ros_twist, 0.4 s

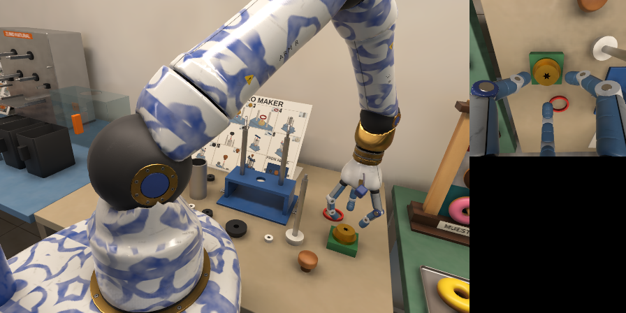R 473 -260 98, -1 1 -100, 51 86 1, 56, tips 0 -36 147, 32 18 147, -32 18 147. Base. Camera -162 -204 511, 83 34 -44, 40 -91 5

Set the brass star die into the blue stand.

twist: {linear: {x: 0.000, y: -0.001, z: -0.016}, angular: {x: -0.02, y: 0.02, z: 0.00}}
gripper: {position: 0.057}
thumb: {thumb_x: 0.000, thumb_y: 0.000, thumb_z: 0.000}
index: {index_x: 0.000, index_y: 0.000, index_z: 0.000}
middle: {middle_x: 0.000, middle_y: 0.000, middle_z: 0.000}
cmd_vel: {linear: {x: 0.000, y: 0.000}, angular: {z: 0.000}}
